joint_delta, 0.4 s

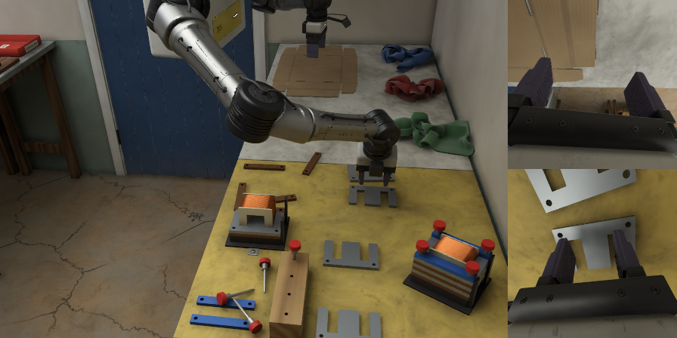R joints 65 39 -90 81 87 -63 120, 551 -200 53, -5 28 -96, 99 15 0, 50. L joints -19 62 7 144 64 -103 44, 262 364 179, 0 0 -100, 0 -100 0, 94. Torso joints 405. Base. Camera 649 -1330 793, -30 79 -54, 94 33 -4

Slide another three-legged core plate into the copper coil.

R484489500477495513486500 B500500500
